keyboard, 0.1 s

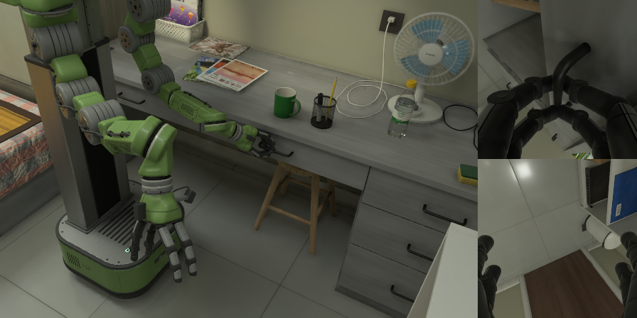R -128 710 589, 6 90 -44, 71 -35 -62, 126, tips 18 -74 147, 18 74 147, -18 74 147, -18 -74 147. L 151 953 1337, 79 58 21, 36 -71 61, 0, tips 19 6 146, 18 -4 145, -18 -4 145, -18 7 146. Camera 997, 2 60 80, 100 -4 0

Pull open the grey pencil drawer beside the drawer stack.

L> a3 s5 thumb 0 -1 -1 index 0 1 -2 middle 0 1 -2 ring 0 -2 -2
